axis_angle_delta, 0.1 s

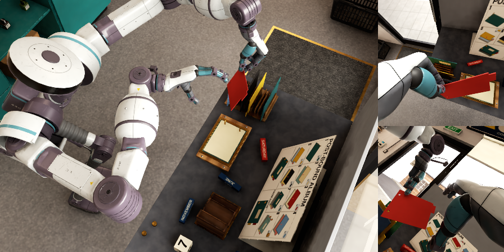R 693 128 1163, 80 3 -60, 57 28 78, 119, tips 21 -23 147, 30 139 149, 6 139 150. L 791 284 1122, -33 -40 -86, -81 -34 47, 0, tips 21 -51 153, 25 -66 155, 9 -55 78. Base. Camera 845 -683 2372, -14 47 -87, 97 25 -1

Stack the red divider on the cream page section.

right position: 2.2 4.2 -2.8; rotation: -0.26 -0.83 0.50 6.0; gripper: 11.8; thumb: 0.0 0.0 -0.1; index: 0.0 0.1 -0.1; middle: 0.0 0.0 0.0
left position: -0.1 -0.5 -0.2; rotation: -0.46 0.65 0.61 2.6; thumb: 0.6 -3.5 -1.8; index: 0.8 3.7 -2.0; middle: 0.0 0.0 0.0
base: 0.0 0.0 0.0
